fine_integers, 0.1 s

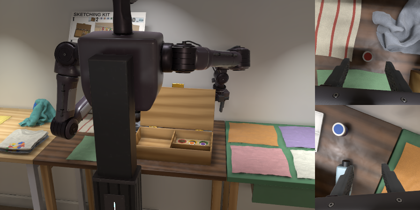R 587 -362 109, 15 8 -99, 43 -90 -1, 50. L 420 175 137, 31 0 -95, 0 -100 0, 64. Base. Camera -1165 -346 814, 92 16 -36, 17 -99 -1
58717,-36199,10901,-30119,-6793,-2558,4978,41998,17516,13749,-31021,-42,-4919,6403,0,0,0

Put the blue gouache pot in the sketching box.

60581,-32312,9776,-30464,-5772,-2598,4677,42051,17531,13758,-31022,-38,-4919,6403,1,-4,0
